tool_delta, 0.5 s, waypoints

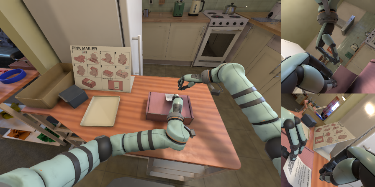R 204 391 404, -27 95 15, -83 -31 47, 0, tips 12 36 105, 19 43 106, 4 42 105. L 165 419 342, 9 62 78, -19 78 -60, 0, tips 14 -34 104, 17 -44 105, 4 -42 105. Base. Head 9 38. Camera 1347, -2 73 69, 100 2 0

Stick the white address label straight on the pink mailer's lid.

R515524530500500499500t501503499i500498499m500499500 L504534508481502501501t499493497i500505498m500503498 B500500500
